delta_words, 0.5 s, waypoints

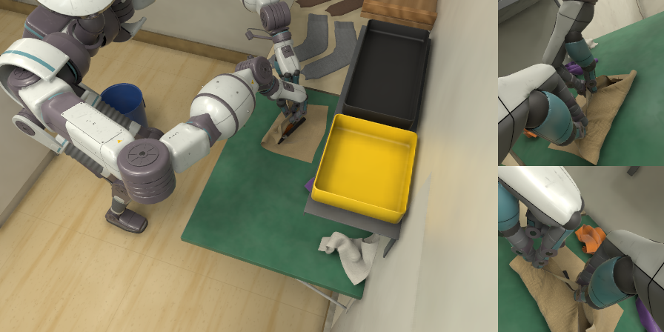R 125 1047 919, 4 100 1, 100 -4 9, 0, tips 20 53 153, 28 66 156, 6 61 155. L 122 1040 1014, 9 97 -21, -39 23 89, 0, tips 15 -51 153, 25 -65 155, 9 -55 79. Base. Camera 1918, -1 83 56, 100 1 0

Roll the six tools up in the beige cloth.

R right 25 down 15 near 10 tipnear 1 cw 1 tipleft 17t505525490i501479492m501492495 L right 25 down 10 near 5 tipnear 1 cw 4t509477491i505525489m500500500 B500500500
